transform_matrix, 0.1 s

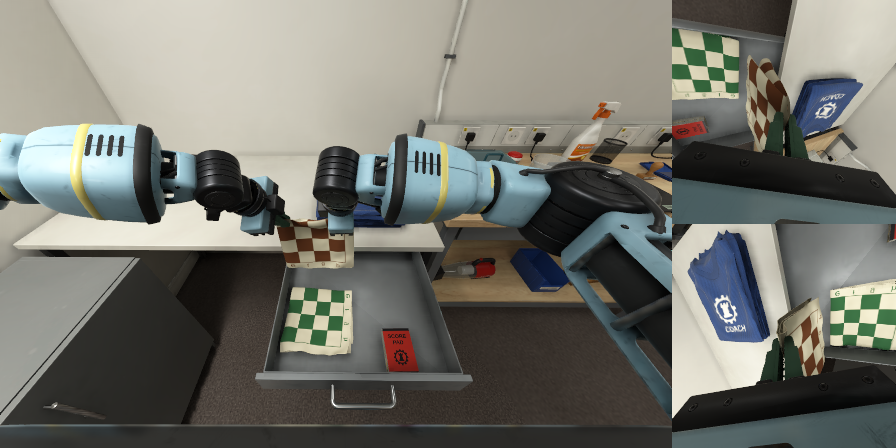R 542 -15 1060, 50 -6 -86, -87 -1 -50, 4. L 547 126 1057, 48 -29 -83, 86 -1 50, 5. Base. Head 0 42. Camera 138 0 1415, 74 0 -67, 0 -100 0
right matrix: -0.019 -0.865 0.501 0.542 -0.998 -0.012 -0.060 -0.015 0.057 -0.501 -0.864 1.060; gripper: 0.004
left matrix: 0.153 0.863 0.481 0.547 0.958 -0.009 -0.288 0.126 -0.244 0.505 -0.828 1.057; gripper: 0.005
base: 0.000 0.000 0.000
head: 0.001 0.732

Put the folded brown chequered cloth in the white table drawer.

right matrix: -0.019 -0.866 0.499 0.543 -0.998 -0.012 -0.060 -0.015 0.058 -0.499 -0.865 1.060; gripper: 0.003
left matrix: 0.152 0.864 0.480 0.548 0.958 -0.009 -0.288 0.126 -0.244 0.503 -0.829 1.057; gripper: 0.004
base: -0.005 -0.031 0.000
head: -0.001 0.732
